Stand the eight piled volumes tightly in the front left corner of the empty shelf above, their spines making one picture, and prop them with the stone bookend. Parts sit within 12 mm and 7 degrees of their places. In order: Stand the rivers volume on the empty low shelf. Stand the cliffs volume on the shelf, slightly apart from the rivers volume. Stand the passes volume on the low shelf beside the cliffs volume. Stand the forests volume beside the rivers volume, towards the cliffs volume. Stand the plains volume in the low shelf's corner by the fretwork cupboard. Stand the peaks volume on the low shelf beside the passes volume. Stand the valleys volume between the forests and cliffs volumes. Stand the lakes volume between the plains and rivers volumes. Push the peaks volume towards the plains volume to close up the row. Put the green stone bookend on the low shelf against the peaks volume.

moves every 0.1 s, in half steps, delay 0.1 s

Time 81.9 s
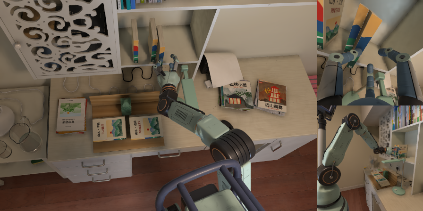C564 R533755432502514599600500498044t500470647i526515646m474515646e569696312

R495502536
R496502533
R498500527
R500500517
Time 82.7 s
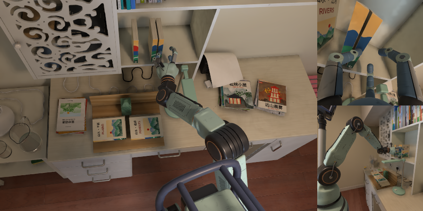C564 R532755441503514599600500498044t500470647i526515646m474515646e568699317

hold
R501500487
R503500469
R504502444
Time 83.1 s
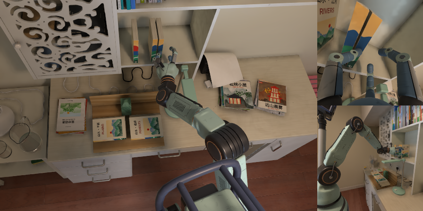C564 R532755439502514599600500498045t500469647i526515646m474515646e568698315

R506504423m499500500
R494520414501498492500
R483540414502496484500
R475554420503496480500
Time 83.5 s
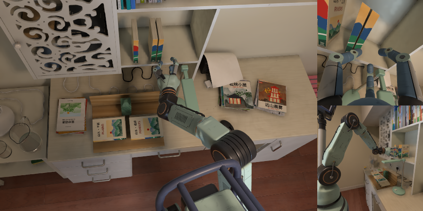C564 R532757425502513599600498498045t500469647i526516646m474515646e570694309

R474560422504496478500
R476564422505496476500
R480564424504496478500
R481566422503496475500
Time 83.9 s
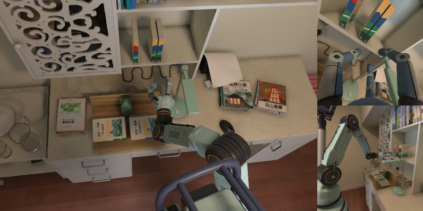C564 R526771406500510600598480502045t500469647i526516646m473515646e563696309

R482568423504494472500
R482568425505494470500
R480568428506494472500
R478570429506494474500
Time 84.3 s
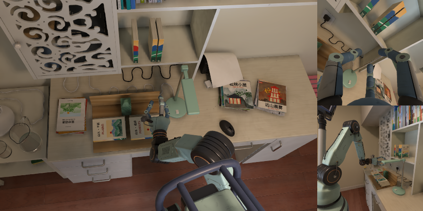C564 R522785389498507600592460505045t500469647i526516646m473515646e551703311

R478570429506496474500
R478568429504496474500
R478570428504496474500
R485570428505496476500
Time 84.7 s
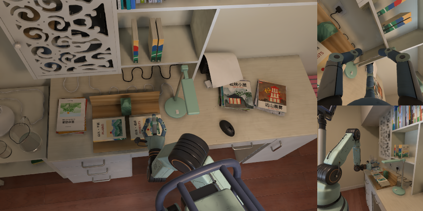C564 R518799375495504600583445506045t500469647i526516646m473515646e538712312

R490576430505494476500
R496580438506494474500
R501586447506496474500
R500584461505496476500
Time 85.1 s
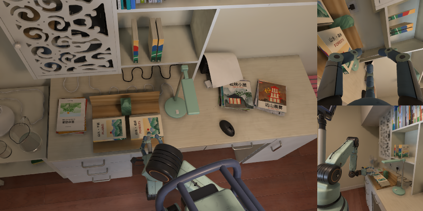C564 R515817359491501600569428507045t500469647i526516646m473515646e517734307

R497582473502496477500
R497564486502496484500
R496540494502498490500
R497518497
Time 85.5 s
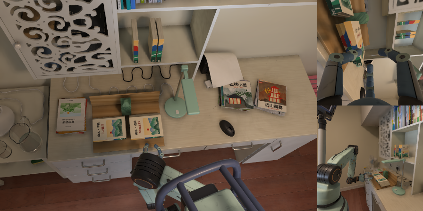C564 R515833354489500599558419506045t500469647i526516646m473515646e509750307

hold
R500500500
hold
hold
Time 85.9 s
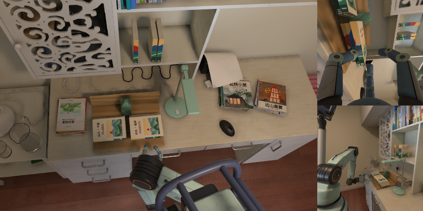C564 R514834354489499599558418506045t500469647i526516646m473515646e509750306

hold
hold
hold
R499502502500500496500
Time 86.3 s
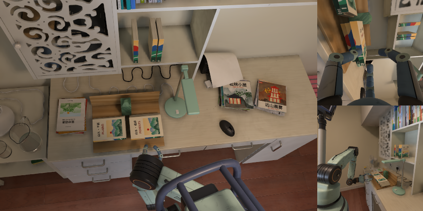C564 R514834354489500599558418506045t500469647i526516646m473515646e509750306

R500506506500498489500
R500508511501498481500
R501512515503500475500
R498514516504500472500
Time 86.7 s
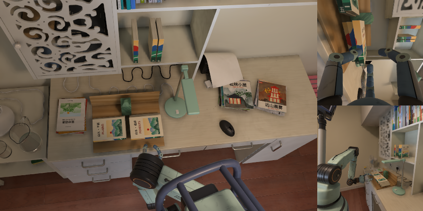C564 R514835355488500599549413506045t500469647i526516646m473515646e510752309

R498516516503500469500
R500516517504500467500
R499516519504500467500
R499514519501500468500
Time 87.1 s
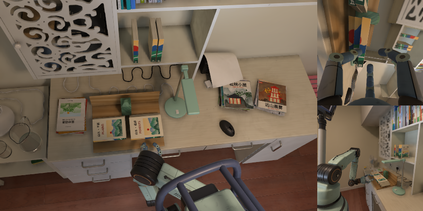C564 R514839359488500599527404503045t500469647i526516646m473515646e510755312

R499514519501500468500
R500512517503500471500
R500510517503500475500
R497506525502498484500
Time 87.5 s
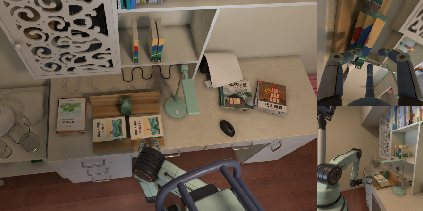C564 R514841363489500599505400501045t500469647i526516646m473515646e512757316

R496506533t500501500
R495504535t500505499i495497499m505498499
R497502529t500502500i498499500m502499500
R500500517t500505499i495497499m505497499
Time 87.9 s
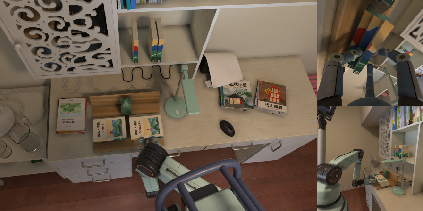C564 R513842370488500599500400500041t500472647i525515646m475515646e515757321

Rt500499500i501500501m500500501
hold
Rt500503501i497498501m503498501
Rt500506498i493496497m507496497
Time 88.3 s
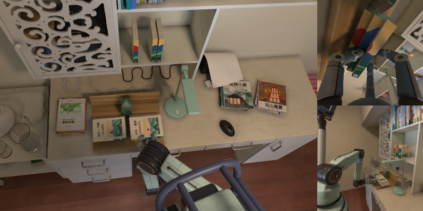C564 R513842371488500599500400500039t500472646i524514647m476514647e515757322

Rt500504500i496498500m503498500
Rt500507497i490494496m510494496
R499500497t500509496i488492495m512493495
R501500487
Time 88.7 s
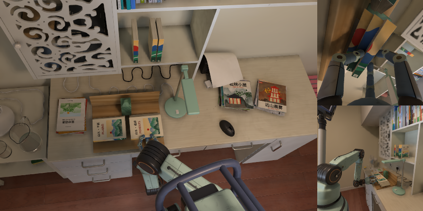C564 R513842371488500599500400500028t500477646i518512646m482511645e515757322

R503500475t500508497i495494497m505494497
R503500469t500506498i500495499m499495500
R503500471t500504499i501497500m499497500
R501500481t500502500i500499500m500499500
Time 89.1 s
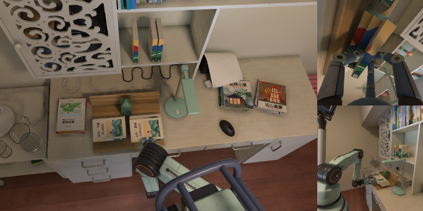C564 R514842366488501599500400501023t500477646i514511644m486510644e513757318

Rt500499500i500501500m500501500
Rt500498500i502502500m498502500
Rt500495499i504502500m496502500
Rt500493500i511504501m489504501
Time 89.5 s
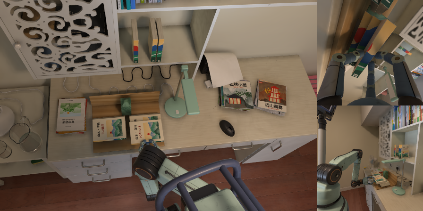C564 R514842365488500599500400500027t500475646i515512645m485512645e512758317

Rt500496500i510503501
Rt500498501m492502502
R501500503i504501501m496501501
R499500513m497500501
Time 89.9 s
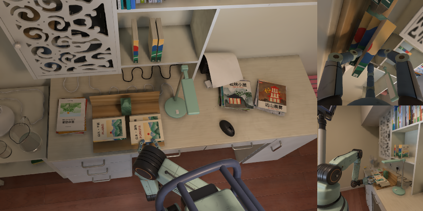C564 R514842365488500599500400500043t500470646i525515646m475515646e512758317

R498500523
R496500526
R496500526
R498500516
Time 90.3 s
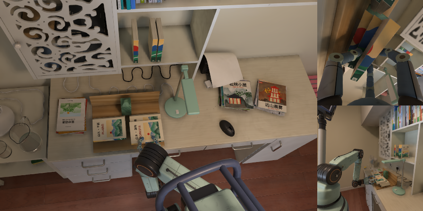C564 R513842369488500599500400500045t500470647i526516647m473515647e515757321

hold
R500500500
Rt500506500i495497500m505497500
Rt500512500i490494500m510494500
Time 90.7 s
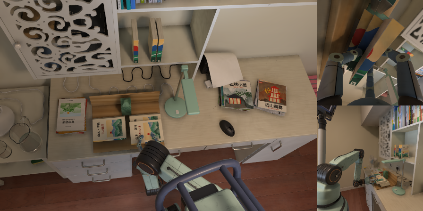C564 R513842371488500599500400500045t500470647i526516647m473515647e515757321

Rt500513500i490494500m511494500
Rt500511500i490494500m511494500
Rt500506497i495496497m506496497
Rt500517490i483488488m517488488
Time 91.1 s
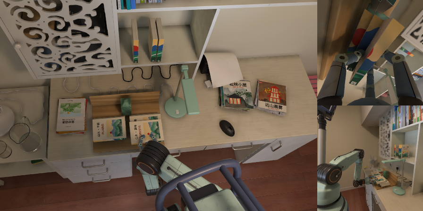C564 R513842371488500599500400500027t500478649i518512648m483512648e515757321

Rt500526483i473482478m526482478
Rt500528483i475482480m524482480
Rt500529483i483482486m517482485
Rt500528484i489482489m512481488
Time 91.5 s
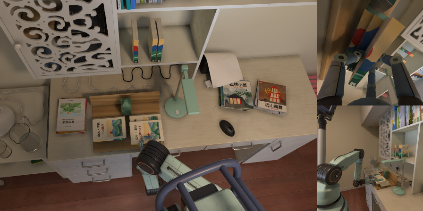C564 R513842371488501599500400501014t500478646i506510641m493510641e515757321

Ri490481489m512480488
Ri490480489m511480488
hold
Rt500528483i491480489m510479488
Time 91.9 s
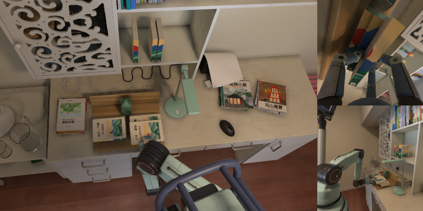C564 R513842371488501599500400501014t500478646i506510641m493510641e515757321

Ri492479490m509479488
hold
Rt500529483i494479491m508478489
hold
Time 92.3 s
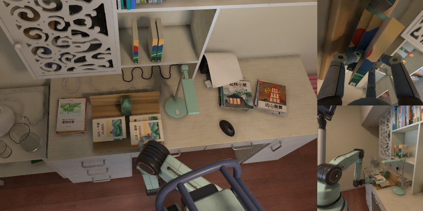C564 R513842371488500599500400501014t500478646i506510641m493510641e515757321

R500498500t500529482i495479491m507478489
R501486498i496479491m506477490
R499470497
R498448499t500531482i497479492m504478491
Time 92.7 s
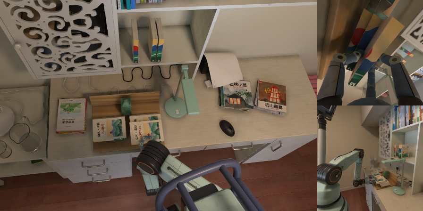C564 R513840371488501599500400501014t500476646i506508641m493508641e516754321

R499430504500500506500
R499426513499500519500i498480493m503478491
R498430521497502531500
R496432526497502535500t500532481i499479493m502478491
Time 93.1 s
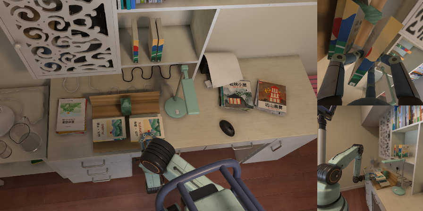C564 R513827372488501599509400502014t500476646i507508642m493508642e521738319

R495434530497500537500
R496432533497500537500
R498432533497500537500
R496434533497500537500
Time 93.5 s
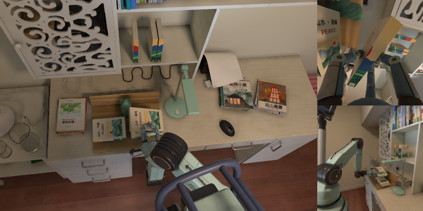C564 R512812379488501599536407506014t500476646i507507642m493507642e531724319

R496434533497500537500
R496434533497498537500
R496432533497498537500
R496434533497500537500
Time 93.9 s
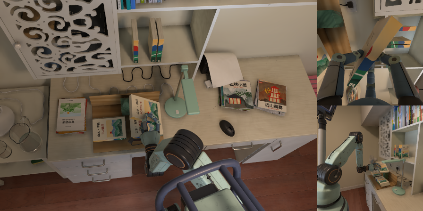C564 R511798386487501599560421509014t500476646i507507642m493507642e541712317

R495436530497500537500t500533480i499479492m502479492
R496438528497500537500
R497440529497500537500
R498444527497500535500
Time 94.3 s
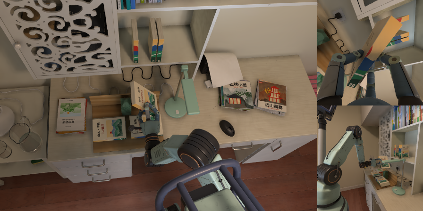C564 R510786392487501599578438511014t500476646i507507642m493507642e548706314

R496446526497500537500
R497448525495500536500
R497448525495498536500
R496440528497500535500
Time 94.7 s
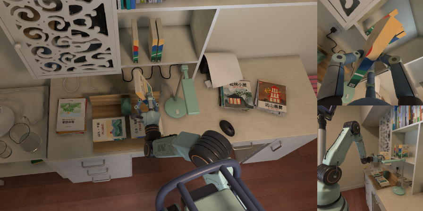C564 R510773398486501599593465513014t500476646i507507642m493507642e557699309

R496432533498500533500
R495424535496500533500t500534479i500479492m501479492
R496424533497500529500
R497440525498500523500
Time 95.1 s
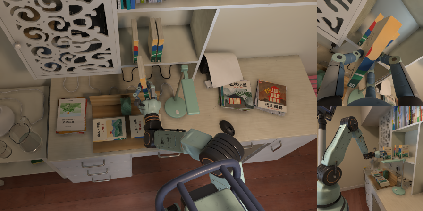C564 R509758406486501599598490514014t500476646i507508642m493507642e564694306

R499464515499498515500
R500484506
R499494502501500503500
hold
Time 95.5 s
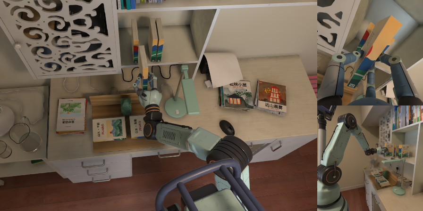C564 R509751409485501599599499515014t500476646i507508642m493507642e566693304

hold
hold
R500498500502500501500
hold
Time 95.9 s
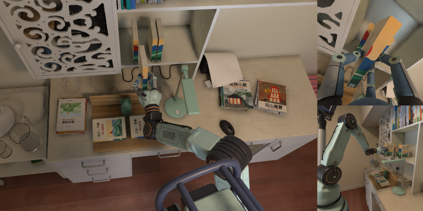C564 R508751409485501599599499515014t500476646i507508642m493507642e566693304

hold
hold
R503502508500502500500
R504504519
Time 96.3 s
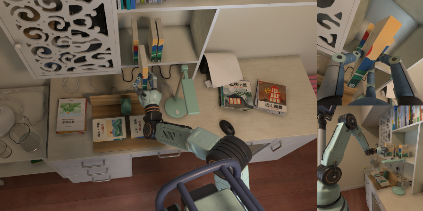C564 R508751409485500599599499515014t500476646i507508642m493507642e566694305

R504504529502502501500
R502504535502504501500
R498502544
R495500552500500500500
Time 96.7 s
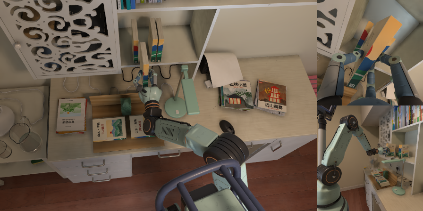C564 R509752416488500599599499512014t500476646i507508642m493507642e563696309

R493498557
R491498563
R491500567
R490502567
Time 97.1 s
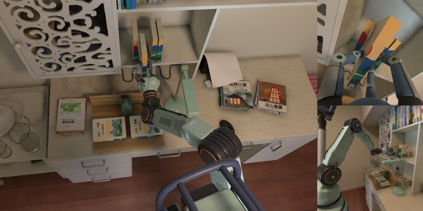C564 R508752427488501599599499512014t500476646i507508642m493508642e561699314

R492506548
R496514528i500480493m501480493
R499518513502498501500t500533480
R501520503500496500500t500525487i499487496m502487496
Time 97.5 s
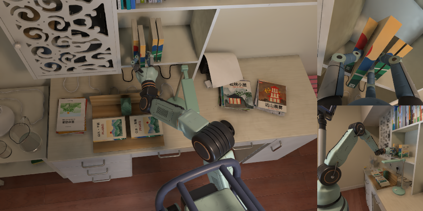C564 R506755438487500599599499513014t500476646i507508642m493508642e558705321

Rt500509497i499496499m501496499
R499506502t500499500i501500500m499500500
Rt500496500i503501500m497501500
Rt500495500i505502501m495502500
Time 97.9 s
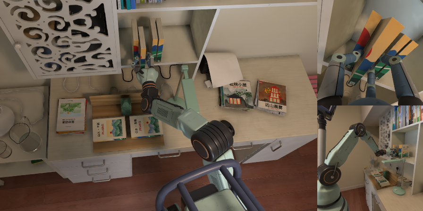C564 R506757438486500599599499514016t500474646i507509642m492509642e558706322

Rt500493500i516506503m485506503
Rt500493500i517506504m484506504
Rt500499500
R501500496t500502500
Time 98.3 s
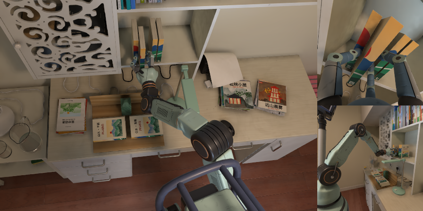C564 R506757438486501599599499514040t500467646i521514645m479514645e558706322

R502500484i503501501m497501501
R503500469
R505500453
R508498445
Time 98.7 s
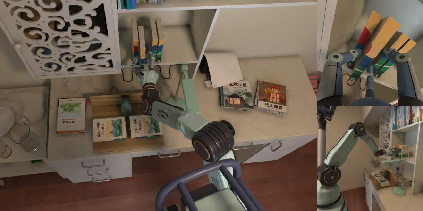C564 R506757434486501599599499514044t500469646i526515646m474515646e559703318

R512496457496506500500i501500500
R514494480489514500500
R517494494487518501500
R517494500485518501500
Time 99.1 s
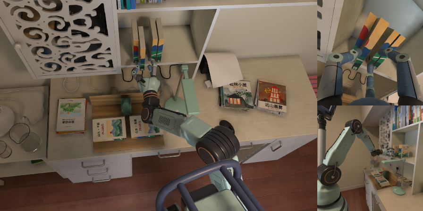C564 R509756426492505600600500508044t500469646i526515646m474515647e561700314

R514492508487516499500
R510494514491512501500
R501498524496506500500
R498500533
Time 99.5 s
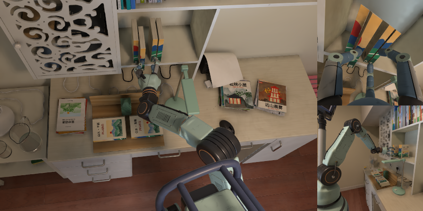C564 R512755428501513599600500498045t500469646i526515646m474515647e561699313

R496500537
R496500537
R496500533
R498502527
